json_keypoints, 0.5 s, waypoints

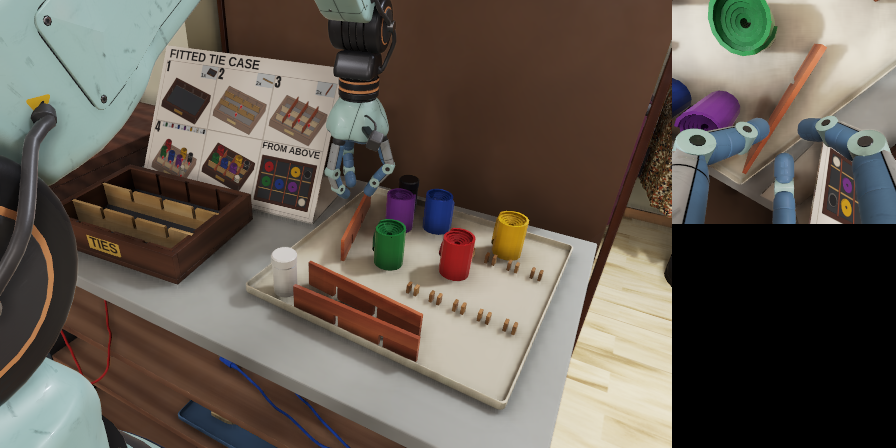R 599 75 99, 0 0 -100, -21 98 0, 29, tips 0 -23 147, 19 11 147, -19 12 147. Base. Camera -64 -249 488, 75 40 -53, 48 -88 1
{"arm": {"points": [599.7, 74.9, 218.8, 604.5, 51.1, 98.7, 594.0, 98.9, 98.8], "thumb": [0.0, -22.8, 146.5], "index": [19.0, 11.0, 146.6], "middle": [-19.5, 11.5, 146.6]}, "base": [0.0, 0.0, 0.000]}

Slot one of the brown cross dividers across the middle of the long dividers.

{"arm": {"points": [600.3, 76.4, 163.7, 605.3, 52.1, 43.7, 594.6, 100.6, 43.7], "thumb": [0.0, -22.7, 146.5], "index": [19.4, 11.1, 146.7], "middle": [-19.3, 11.4, 146.2]}, "base": [0.0, -0.1, 0.000]}
